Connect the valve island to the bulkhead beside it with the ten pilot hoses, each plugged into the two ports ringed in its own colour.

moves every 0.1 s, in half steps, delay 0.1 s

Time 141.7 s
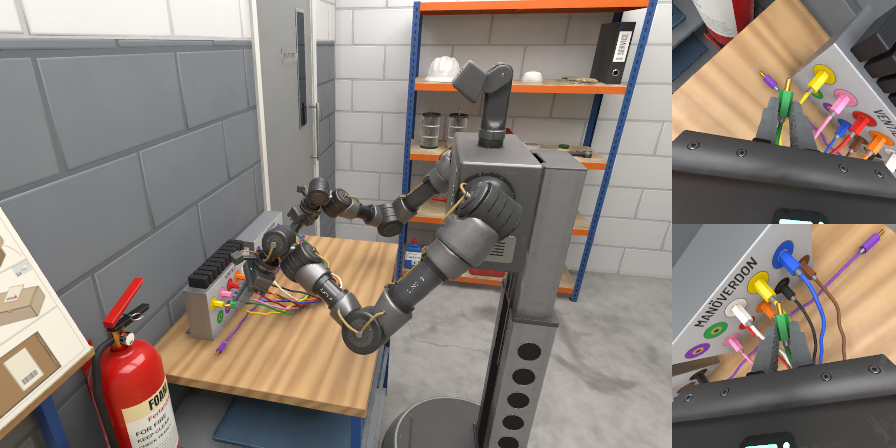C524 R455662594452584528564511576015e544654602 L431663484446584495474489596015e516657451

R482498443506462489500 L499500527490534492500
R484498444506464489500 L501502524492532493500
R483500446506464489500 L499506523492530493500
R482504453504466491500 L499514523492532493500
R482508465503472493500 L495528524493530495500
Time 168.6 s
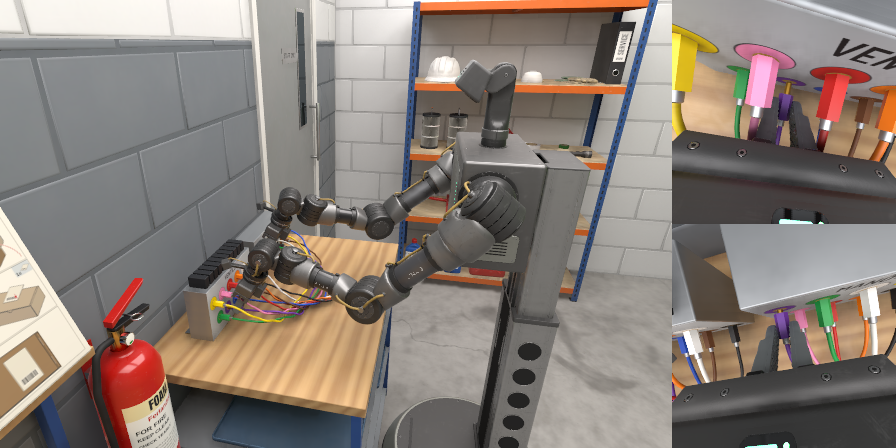C524 R435668567456589511522499598015e531643577 L424685507456589510521500598015e517654475

R465500507 L458500505
R465502507502500508500
R461502508502500510500 L456500505502498510500
R459502509
hold
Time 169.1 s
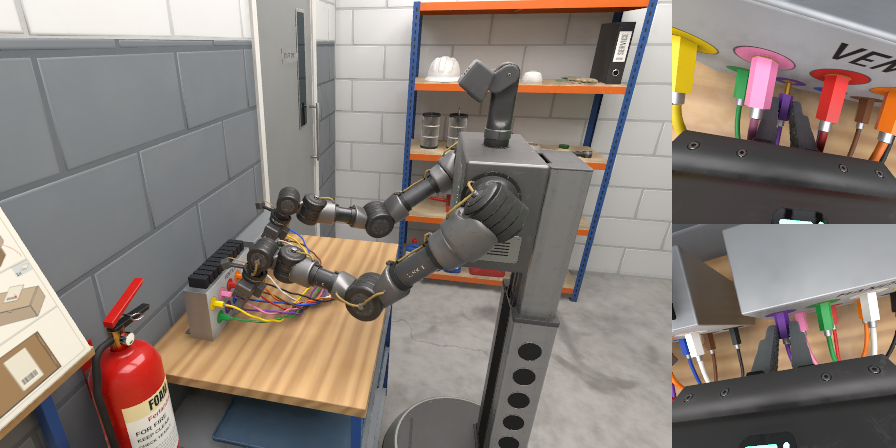C524 R435668567456589510521499598015e529642577 L424685507457590510521500598015e516653476

R457502509
L457502507502500512500
hold
hold
R471502506 L468500505
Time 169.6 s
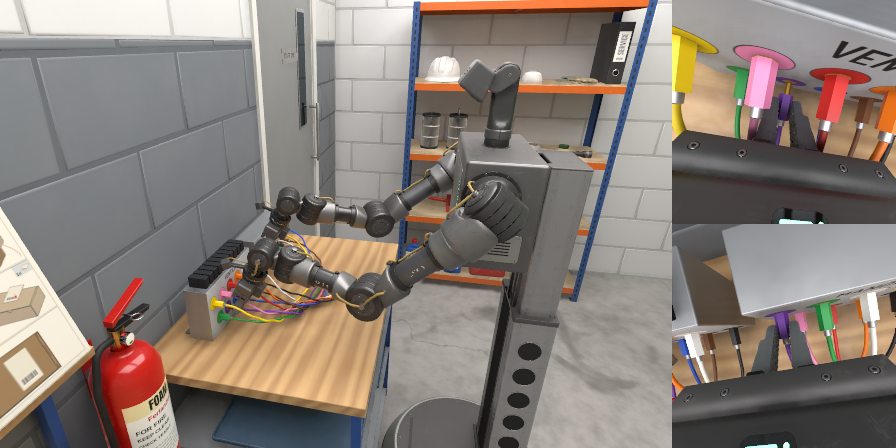C524 R435668567456589511522499598015e529641577 L424685507456589510522500598015e516653476

R484502503 L482500502
R494502501 L500500498
R502502500 L515500495
R504502499 L531500491
L539502490
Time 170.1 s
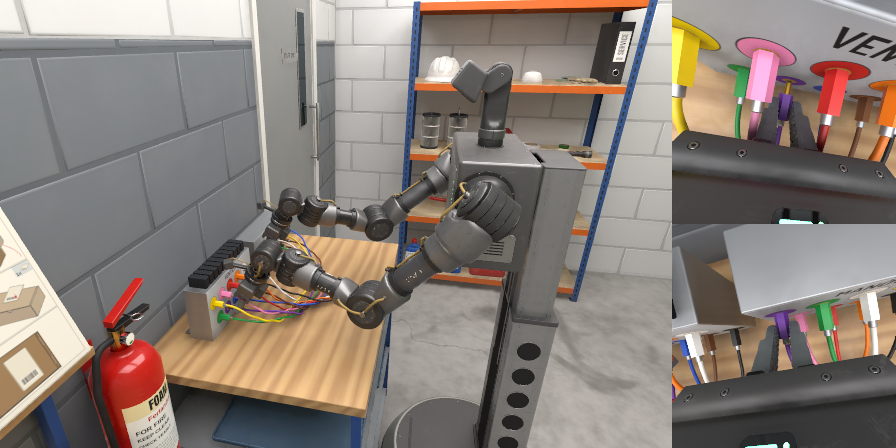C524 R435668567453587511522500598015e531645578 L425685507452587511522500598015e519657474

L529498494
hold
hold
L502500498
hold
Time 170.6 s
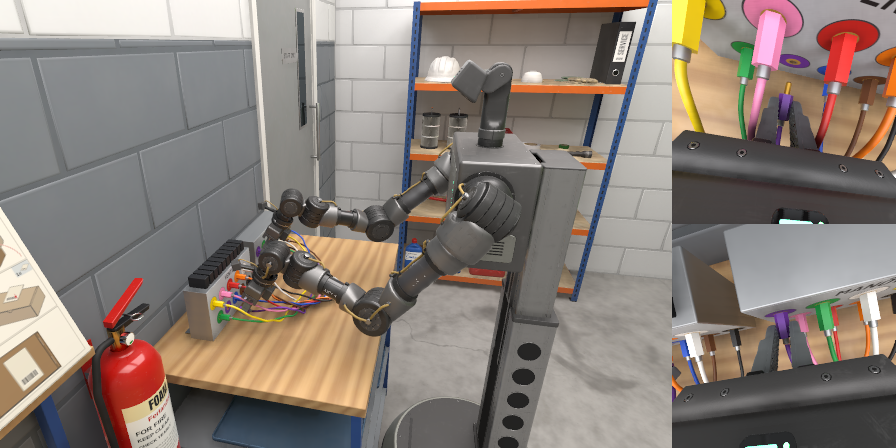C524 R435668567452587511522500598015e532646579 L429685506452587511522500598015e523660471

R502498500500500500500
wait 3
R502498500500500500510
R502498500500500500507
hold
hold
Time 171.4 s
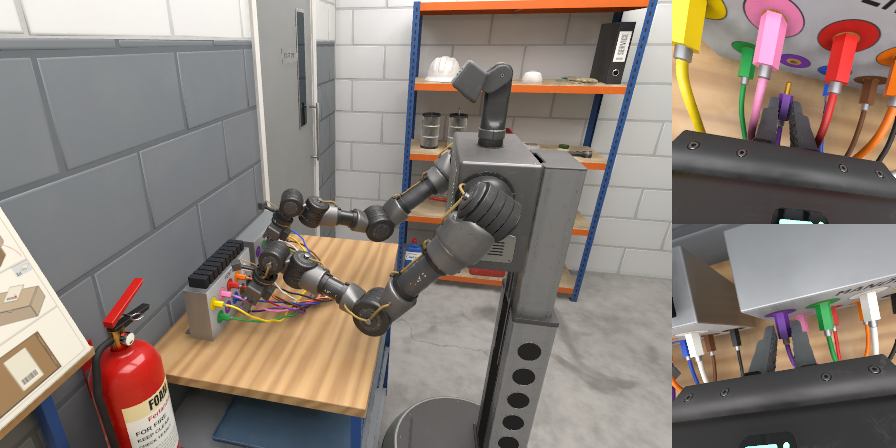C524 R435668567452587511522500598022e532646579 L429685506452587511522500598015e523660471

hold
hold
hold
hold
R504496499
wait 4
L494500499500498498500
L482498504
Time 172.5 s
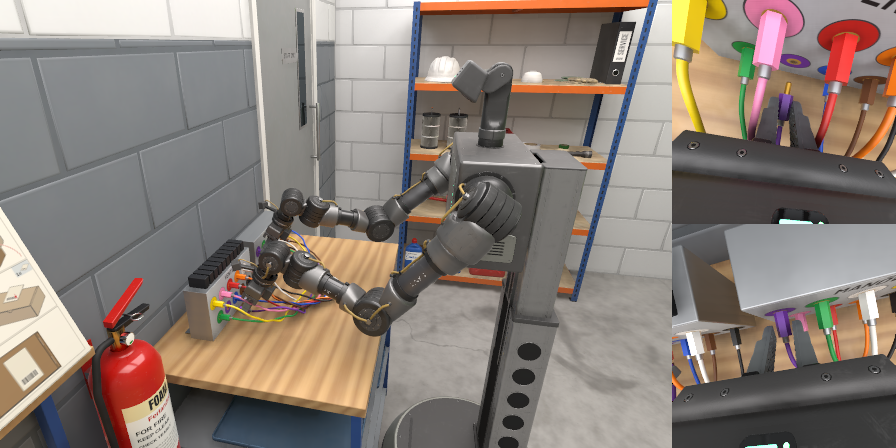C524 R435667567452587511522500598022e533646579 L429685506452587511522500598015e523660471

L471494506499500496500
L465494507
L467496507
L473500506
L478498505
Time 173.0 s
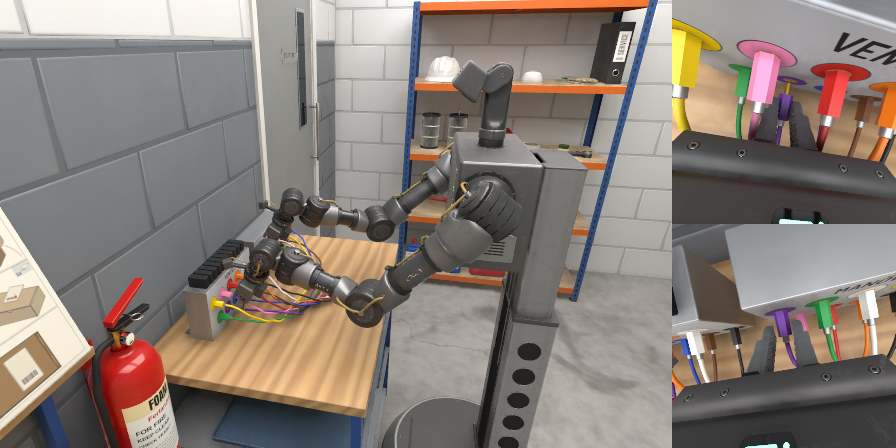C524 R435667567452587511522500598022e533646579 L423684507454588510521500598015e518655474

L478500503
L474500503501498504500
L470502504
L470500504
L466500505501500506500
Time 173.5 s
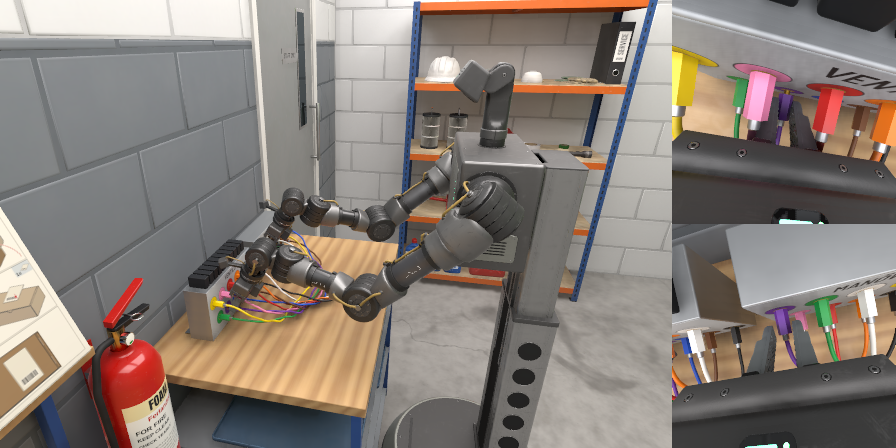C524 R436667567451587511522500598022e533646579 L421684508455589510521500598015e516653476

L465502507
L465502507502500510500
R493508504
L471500506
hold
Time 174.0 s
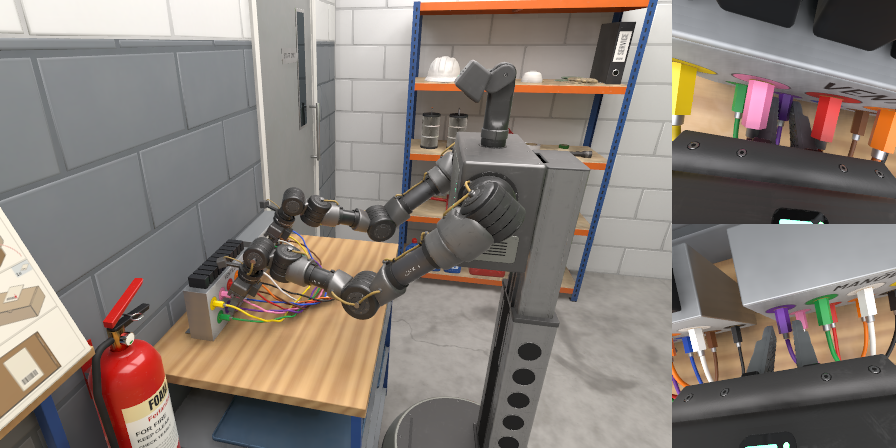C524 R436666567451587511522500598022e533646579 L420684508455589510521500598015e515651476

L469500507
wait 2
L478500505501500506500
R490506500 L488500501501500504500
R492506500 L496500499
L502500500500500502500
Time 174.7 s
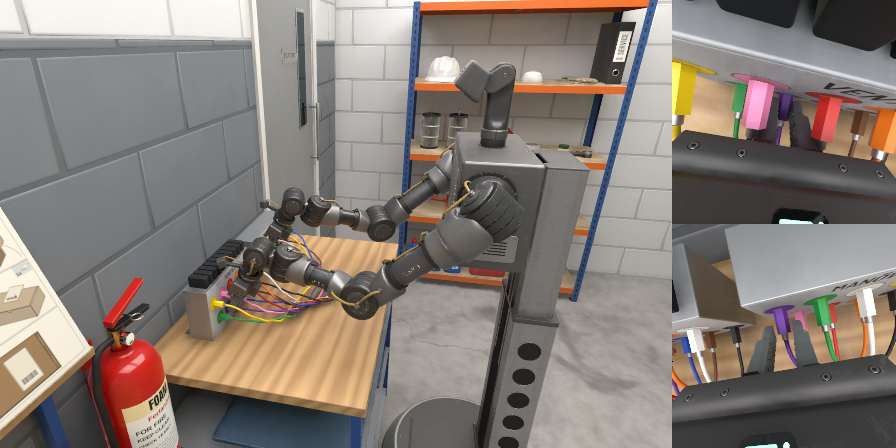C524 R436667567451587511522500598022e533646579 L420684508455589510521500598015e515652476

L504500499
hold
hold
L502500500500500500510
L502500500500500500507
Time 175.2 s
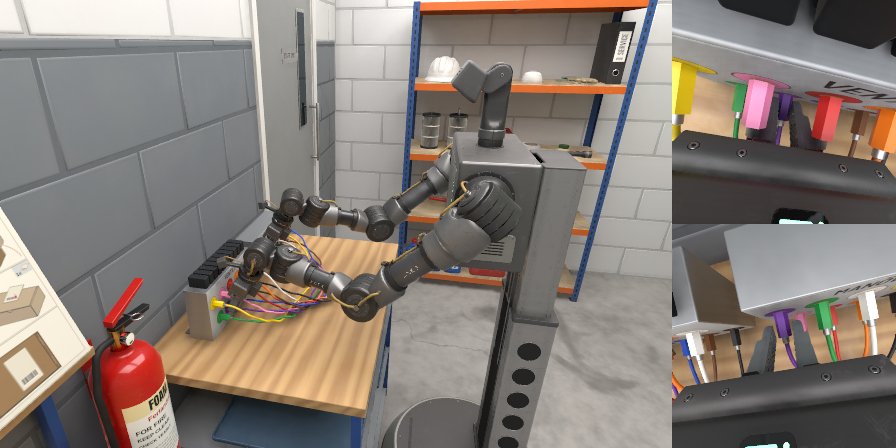C524 R435667567452587511522500598022e532646579 L420684508454588510521500598015e516653476

hold
hold
R504498499 L506500499
R520490496 L522492495
R539482492 L539480490
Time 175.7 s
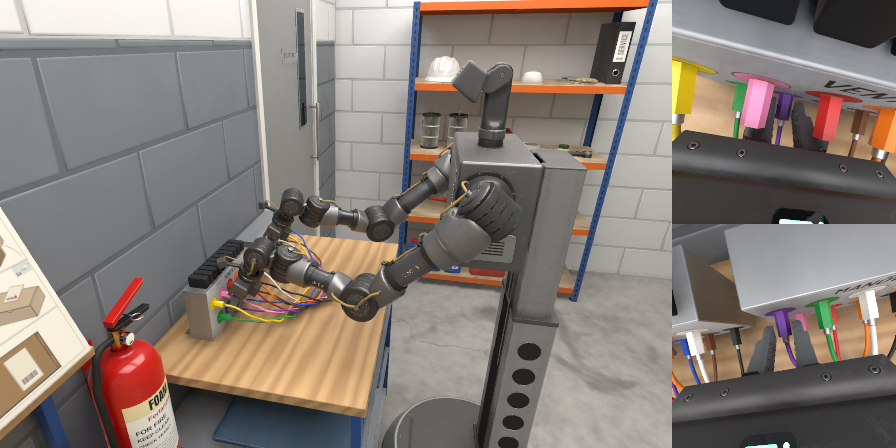C524 R435667567452587511522500598022e533646579 L420684508455589510521500598021e516652476

R555472488 L558462486
R565464490500500500505 L570440481500500502506
R568464494 L572414474
R561472499 L562408473
R537488502 L539436480500498502500
